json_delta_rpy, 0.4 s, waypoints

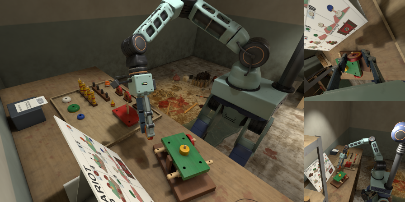R 530 -90 127, 19 49 -85, -27 -81 -52, 54. Base. Camera 813 229 535, -57 -60 -56, -75 66 4

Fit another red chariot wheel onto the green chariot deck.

{"arm": {"position": {"x": 23.1, "y": 38.1, "z": -42.8}, "rotation": {"roll": 3.4, "pitch": -1.0, "yaw": -1.5}, "grip": 0.32}}
